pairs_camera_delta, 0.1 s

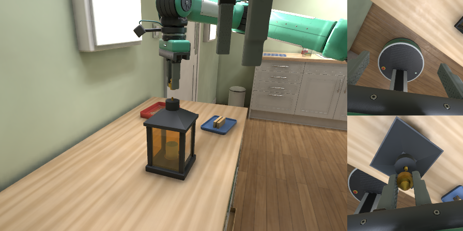R -2 -92 659, -1 93 37, -38 -34 86, 23. L 86 -91 319, -1 93 36, -7 -36 93, 110. Camera 434, 1 -93 -37

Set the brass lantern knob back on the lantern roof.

R: position x=+0 y=+4 z=+2 rotation rx=+0.0 ry=+0.1 rz=+0.0 grip=-23 | L: position x=+0 y=+0 z=+0 rotation rx=+0.1 ry=+0.0 rz=+0.0
